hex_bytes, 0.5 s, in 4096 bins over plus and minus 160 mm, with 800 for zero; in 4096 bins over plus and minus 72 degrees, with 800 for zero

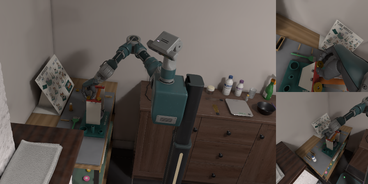R -204 934 1418, 2 100 -1, -94 2 33, 18, tips 16 30 124, 24 64 125, 6 63 125, -10 43 56, -22 42 51. Base. Camera 1194, 5 52 85, 99 -10 0

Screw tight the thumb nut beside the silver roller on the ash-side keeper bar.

81880680B7F57FCE50F69800800800800800800800800800800800800800800800800800800
